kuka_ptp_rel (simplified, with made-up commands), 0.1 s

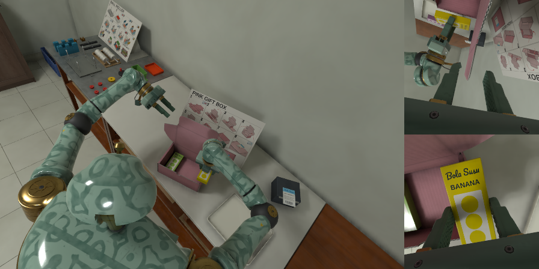R joints 87 29 -73 102 109 -121 111, 539 -113 125, 20 -1 -98, -1 -100 1, 51. L joints 90 34 -56 59 158 -101 145, 630 146 284, -4 -90 -44, 100 -3 -2, 36. Torso joints 246. Base. Camera 9 -158 981, 63 13 -76, 39 -90 17

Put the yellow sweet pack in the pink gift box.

R: PTP_REL {A1 -0.13, A2 -4.39, A3 -0.61, A4 -3.52, A5 -1.40, A6 0.30, A7 0.67}
R: GRIP(48.3)
